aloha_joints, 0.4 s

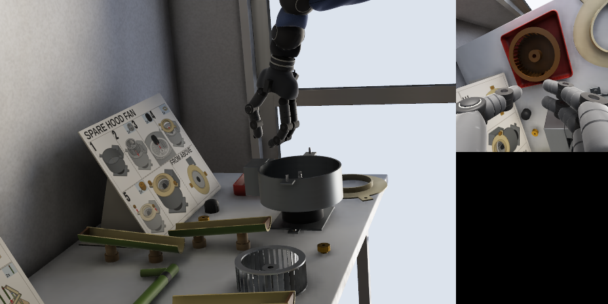R joints 126 49 -126 96 -67 9 -35, 876 -426 957, 29 0 -96, -94 18 -29, 32, tips 0 -28 176, 15 27 178, -15 27 178. Torso joints 540. Base. Camera 39 1237 1412, 48 -84 -26, -88 -48 -9
[2.194, 0.853, -2.206, 1.669, -1.170, 0.165, -0.604, 0.21, 0.000, -0.028, 0.176, 0.015, 0.027, 0.178, -0.015, 0.027, 0.178, 0.540, 0.000, 0.000, 0.000]

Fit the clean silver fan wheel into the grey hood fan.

[2.227, 0.903, -2.118, 2.018, -1.103, -0.145, -0.367, 0.21, 0.000, -0.029, 0.177, 0.015, 0.027, 0.178, -0.015, 0.027, 0.178, 0.541, 0.000, 0.000, 0.000]
